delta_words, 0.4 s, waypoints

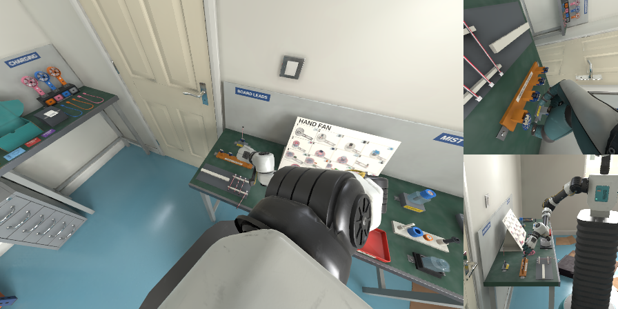R 78 670 497, 25 80 55, -90 -2 43, 22, tips 15 21 124, 15 74 126, 6 43 74, -10 40 66, -21 39 59. Base. Head -48 52. Camera 1540, 0 79 61, 100 0 0

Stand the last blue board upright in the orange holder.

R right 16 down 17 near 8 tipaway 23 ccw 4 tipright 11t500500500i500500500m500500500r500500500l500500500 B500500500
